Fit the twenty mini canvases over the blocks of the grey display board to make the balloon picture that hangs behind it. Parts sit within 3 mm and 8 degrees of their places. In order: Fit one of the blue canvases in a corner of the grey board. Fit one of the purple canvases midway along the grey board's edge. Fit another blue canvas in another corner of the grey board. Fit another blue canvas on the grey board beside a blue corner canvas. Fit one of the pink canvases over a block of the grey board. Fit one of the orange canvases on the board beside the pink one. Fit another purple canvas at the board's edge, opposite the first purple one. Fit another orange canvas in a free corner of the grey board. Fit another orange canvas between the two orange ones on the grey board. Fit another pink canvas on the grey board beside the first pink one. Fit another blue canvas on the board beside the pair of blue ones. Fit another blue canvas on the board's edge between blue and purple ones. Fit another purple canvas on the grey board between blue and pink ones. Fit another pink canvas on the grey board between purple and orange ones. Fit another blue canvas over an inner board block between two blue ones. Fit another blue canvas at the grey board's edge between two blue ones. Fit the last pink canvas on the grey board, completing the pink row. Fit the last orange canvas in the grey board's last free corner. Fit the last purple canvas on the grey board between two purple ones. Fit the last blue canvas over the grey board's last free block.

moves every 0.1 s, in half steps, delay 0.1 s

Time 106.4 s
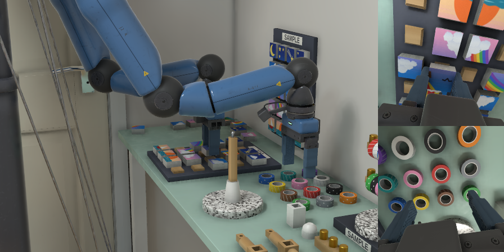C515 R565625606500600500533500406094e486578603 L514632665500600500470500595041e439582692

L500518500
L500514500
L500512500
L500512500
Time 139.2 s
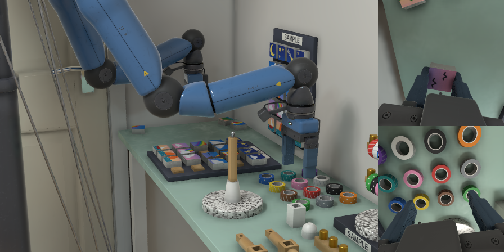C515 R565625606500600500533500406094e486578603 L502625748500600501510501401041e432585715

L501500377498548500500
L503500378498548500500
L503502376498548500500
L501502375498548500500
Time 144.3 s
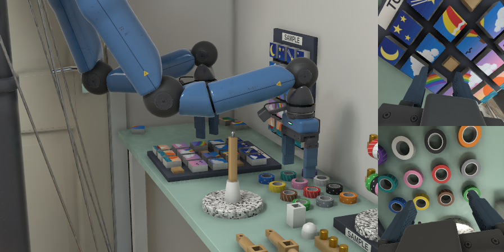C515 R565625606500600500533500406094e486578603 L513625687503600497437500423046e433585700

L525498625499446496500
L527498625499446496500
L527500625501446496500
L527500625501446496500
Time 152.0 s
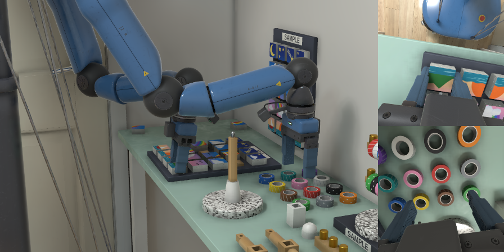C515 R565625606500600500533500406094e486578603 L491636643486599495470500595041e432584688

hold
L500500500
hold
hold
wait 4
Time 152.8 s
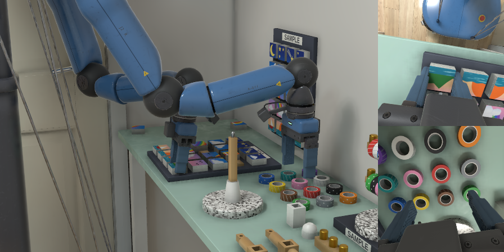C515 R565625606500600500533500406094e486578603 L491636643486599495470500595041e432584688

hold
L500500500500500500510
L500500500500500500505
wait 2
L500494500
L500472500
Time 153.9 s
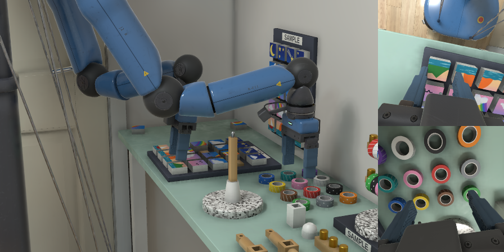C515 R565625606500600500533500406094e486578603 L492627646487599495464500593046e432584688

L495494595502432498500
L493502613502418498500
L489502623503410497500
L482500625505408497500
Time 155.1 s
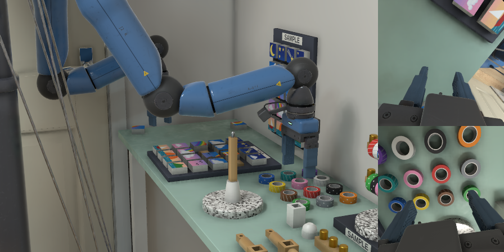C515 R565625606500600500533500406094e486578603 L475625721503600496428500431046e400589702

L442504614505410505500
L442510604503416505500
L447518589503428505500
L461520563503450505500
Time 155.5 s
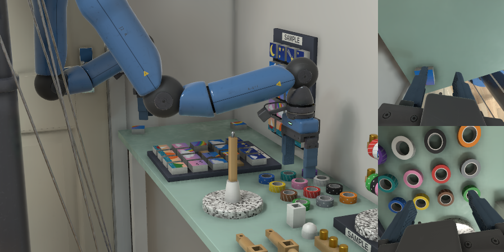C515 R565625606500600500533500406094e486578603 L462627744502600499485499401046e399589698

L477518538502470502500
L490512516502486502500
L497504503502496500500
L500500500
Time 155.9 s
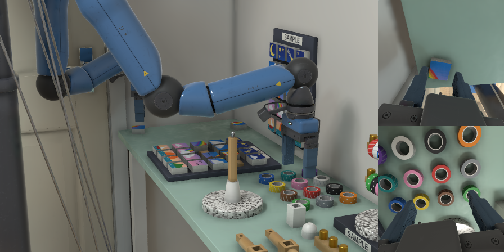C515 R565625606500600500533500406094e486578603 L457630751500600500505500400046e400589698

hold
L500504500500500500510
L502518502
L502532502
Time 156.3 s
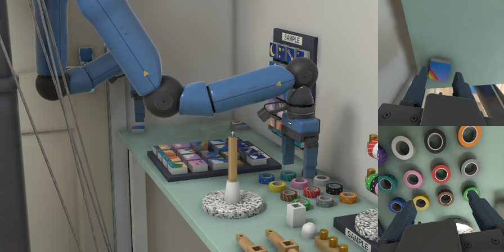C515 R565625606500600500533500406094e486578603 L458631751500600500505500400046e400589698

L502538500
L500536500
L500526500
L500516500
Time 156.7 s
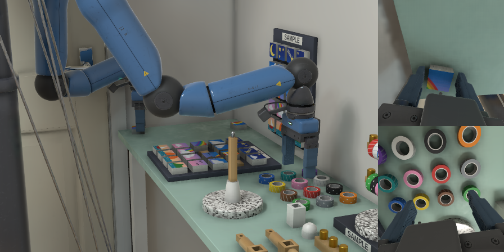C515 R565625606500600500533500406094e486578603 L458639751500600500505500400056e400589697

L500508500
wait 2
L498498500500500500460
L498498500500500500460
L500500500500500500460
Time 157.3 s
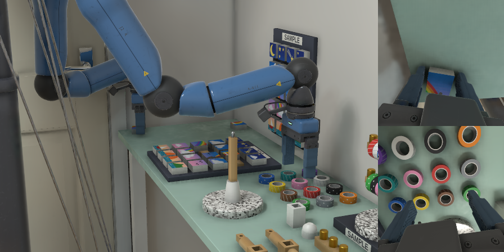C515 R565625606500600500533500406094e486578603 L458640751500600500505500400056e399589697

hold
hold
L500498500500500500460
L500498500500500500490
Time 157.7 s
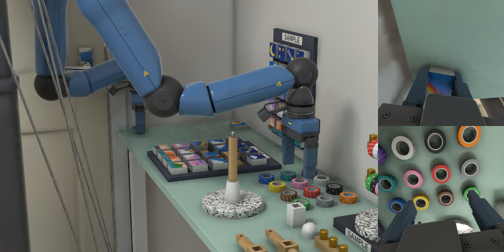C515 R565625606500600500533500406094e486578603 L458640751500600500505500400041e399589697

L500500500500500500490
L500496500500500500490
L500474500
L500452498
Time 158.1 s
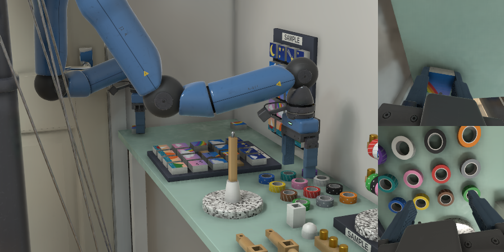C515 R565625606500600500533500406094e486578603 L458639751500600500505500400041e399589697

L507436487
L518434473500498500500
L535454455500496500500
L550480433500494502500
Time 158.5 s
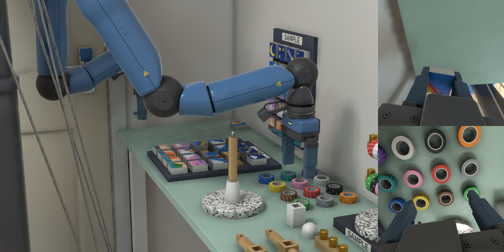C515 R565625606500600500533500406094e486578603 L461626747501600501507501400041e400589698

L560496417498492500500
L565500410498490500500
L568500407498490500500
L569502405498490500500
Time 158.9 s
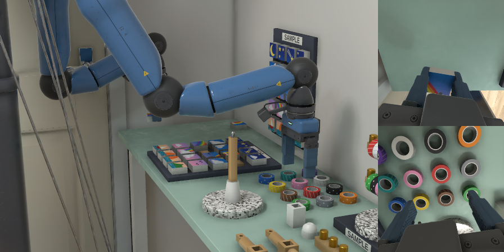C515 R565625606500600500533500406094e486578603 L474624729500600501513501401041e402589702

L570502407498490498500
L570500407498490498500
L569500405498490500500
L569502405498490500500
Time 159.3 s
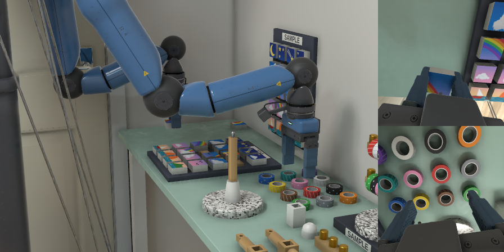C515 R565625606500600500533500406094e486578603 L489625709500600501520501402041e411589704

L570502407498490500500
L568502409498492500500
L562508416498492500500
L554514426498492498500
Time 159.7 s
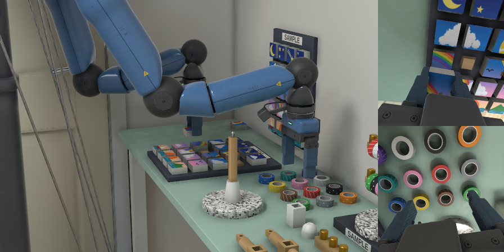C515 R565625606500600500533500406094e486578603 L504625689500600500527501404041e426587701

L538516449
L523516470500498500500
L511510488500498500500
hold
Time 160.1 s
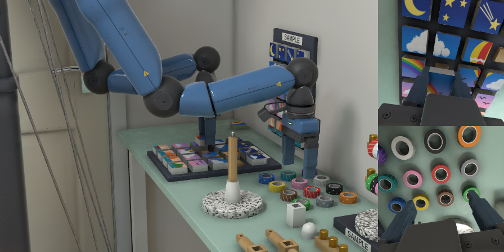C515 R565625606500600500533500406094e486578603 L512628679500600500530501405041e435584697

hold
hold
L498512500
L498524500
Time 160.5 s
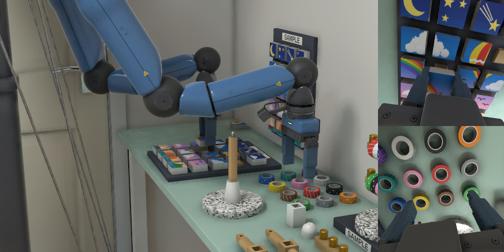C515 R565625606500600500533500406094e486578603 L512629679500600500530500405041e435584697

L498526500
L498522502
L500520502
L500516500
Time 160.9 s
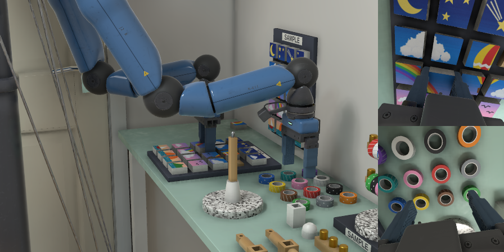C515 R565625606500600500533500406094e486578603 L512634679500600500530500405041e434584697

L500512500
L500510500
L500506500
hold
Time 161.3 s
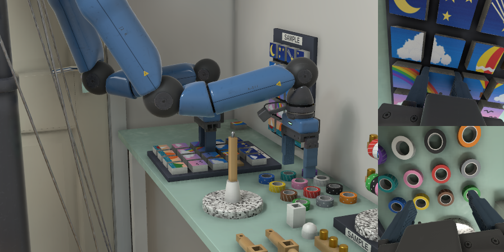C515 R565625606500600500533500406094e486578603 L512637679500600500530500405041e434584697

hold
L500500500
hold
hold
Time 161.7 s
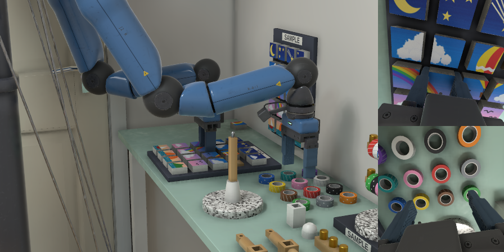C515 R565625606500600500533500406094e486578603 L512637679500600500530500405041e434585697

hold
L500500500500500500510
L502500500500500500505
hold
L500500500
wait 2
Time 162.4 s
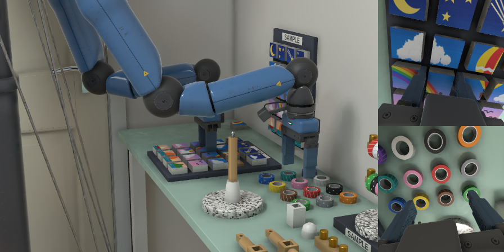C515 R565625606500600500533500406094e486578603 L512637679500600500530500405047e434584697

L500498500
L498480500
L498456500
L504446511
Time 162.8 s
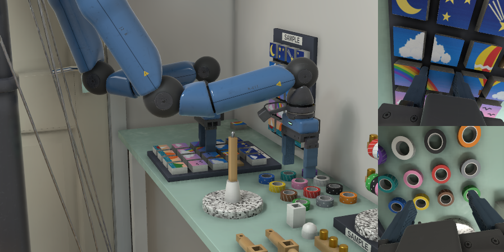C515 R565625606500600500533500406094e486578603 L512634679500600500530500405046e434584697

L510450529500500498500
L518468555501498494500
L529488582502498492500
L536498602504498491500
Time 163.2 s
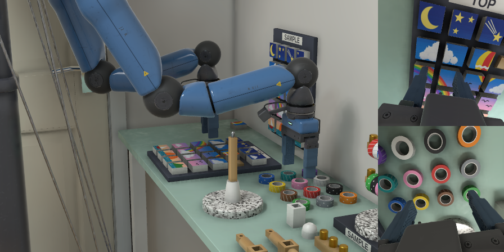C515 R565625606500600500533500406094e486578603 L515625688503600501531500405046e436584698

L540498614505498489500
L543498618505496489500
L543500620505496489500
L541500620505498489500
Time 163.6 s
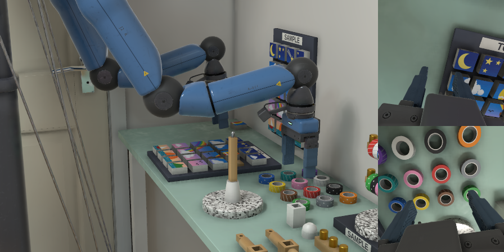C515 R565625606500600500533500406094e486578603 L523625713511599504533500406046e438583705

L543498620505498489500
L543498620505498489500
L543500618505496487500
L540506612505496489500
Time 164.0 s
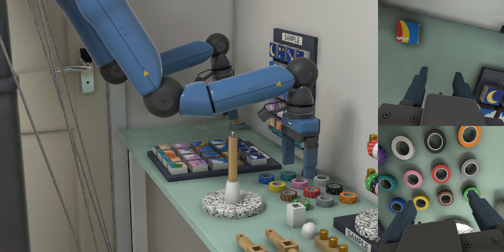C515 R565625606500600500533500406094e486578603 L532625740519598506535499406046e444580713

L535512600504498491500
L526516574504498493500
L517518545503498495500
L508512520503500497500
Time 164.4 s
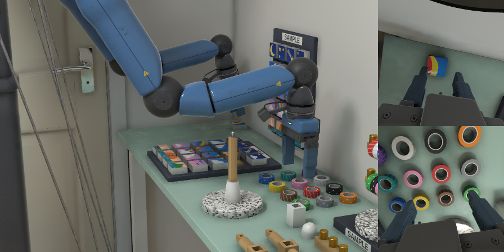C515 R565625607500600500533500406094e486578603 L539628759524597509537500407046e450576722

L503504505
hold
hold
L500516498500500500510
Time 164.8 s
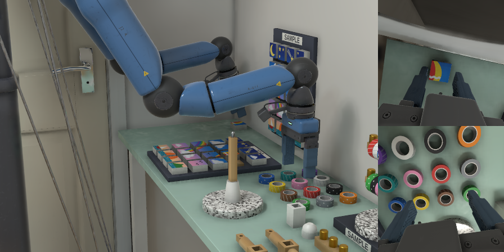C515 R565625606500600500533500406094e486578603 L539629760526596510536500407046e451575723

L502534498
L500540498
L500536500
L498528500
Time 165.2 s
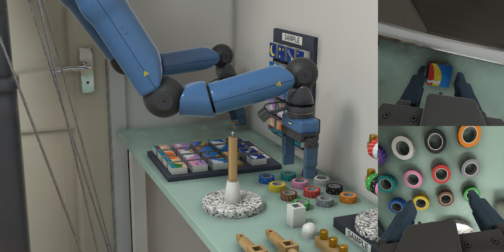C515 R565625606500600500533500406094e486578603 L540636760525596510536500407056e451575723

L500518500
hold
hold
hold
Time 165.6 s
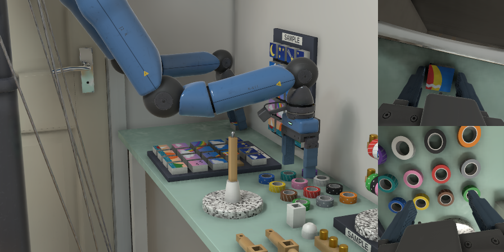C515 R565625606500600500533500406094e486578603 L540639760526596510536500407056e452575723

L498500500
hold
L498500500
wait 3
L500498500500500500460
L500498500500500500460
L500500500500500500460
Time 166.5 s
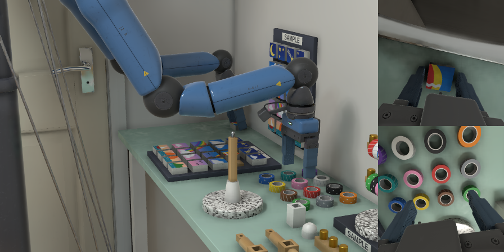C515 R565625606500600500533500406094e486578603 L539639760526596510536500407056e451575723

L498500500500500500460
L498500500500500500490
L500500500500500500490
L500488500500500500490
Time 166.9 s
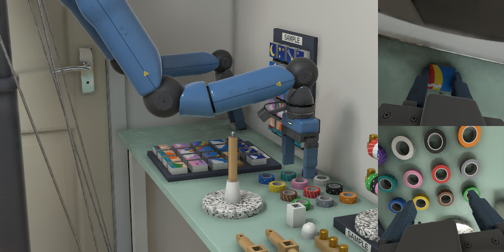C515 R565625606500600500533500406094e486578603 L539639760526596510536500407041e451575723

L500466500
L499444494
L498430481
L497438460
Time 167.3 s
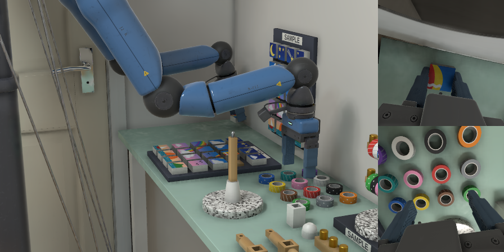C515 R565625607500600500533500406094e486578603 L539631759526596510536500407041e451575722

L493464433500502500500
L492486408
L492496392500502500500
L491500383
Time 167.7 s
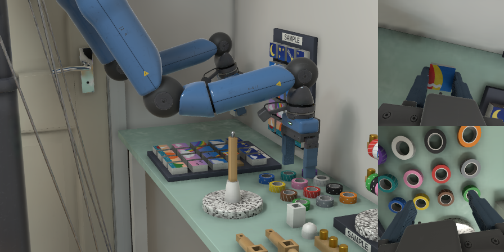C515 R565625606500600500533500406094e486578603 L538623743526596510536500407041e447578716

L490500381498502500500
L489500383
L489500383500502500500
L489500383500504502500
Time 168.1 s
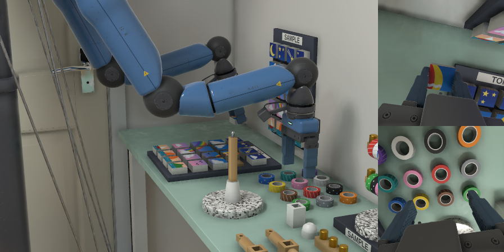C515 R565625606500600500533500406094e486578603 L536624717526596510535500406041e443581707

L489500383
L491500383498502500500
L491500383
L489498383500502500500
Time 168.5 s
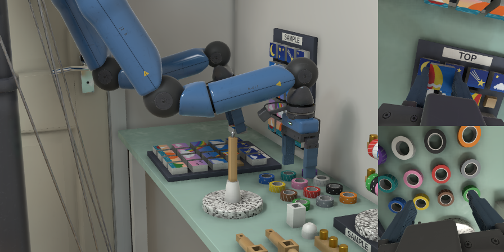C515 R565625606500600500533500406094e486578603 L534624691526596509533500406041e441582699

L489498383500504500500
L490504389
L492512400
L493518421498502500500
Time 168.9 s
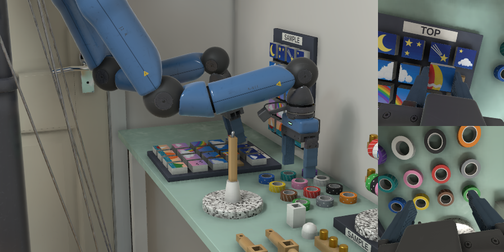C515 R565625606500600500533500406094e486578603 L533624666527596509531501405041e443580690

L495520448
L498514473
hold
hold
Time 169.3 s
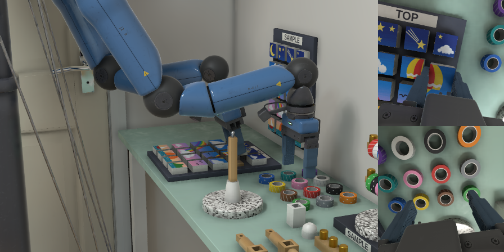C515 R565625606500600500533500406094e486578603 L532628656527596508530500405041e444579685

L500500500
hold
hold
hold
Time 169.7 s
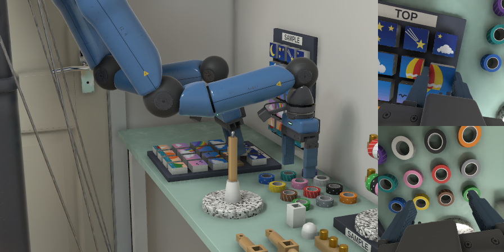C515 R565625606500600500533500406094e486578603 L532628656527596508530500405041e444579685

L500498502
hold
L502498500
hold
L500500500
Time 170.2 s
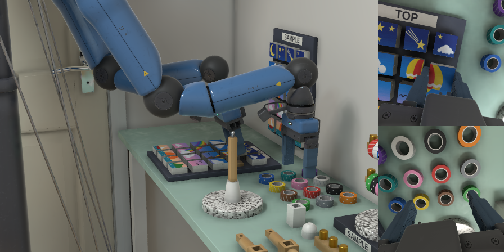C515 R565625606500600500533500406094e486578603 L532628656527596508530500405041e444579685

hold
hold
L498510502
L496524501
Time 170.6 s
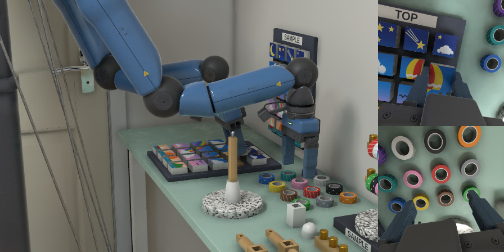C515 R565625606500600500533500406094e486578603 L532628656527596508530500405041e445579685

L496528501
L498524500
L500518500
L500514500
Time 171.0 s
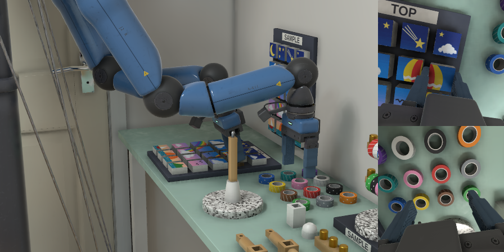C515 R565625606500600500533500406094e486578603 L531633656527596508530500405041e444579685

L500512500
L500510500
L500506500
hold
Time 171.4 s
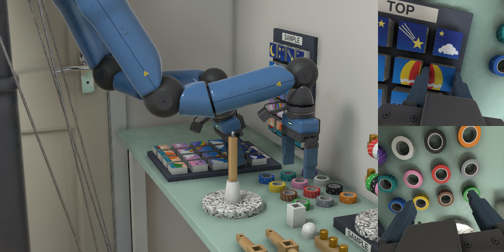C515 R565625606500600500533500406094e486578603 L532636656527596509530500405041e444579685

hold
L500500500
hold
hold
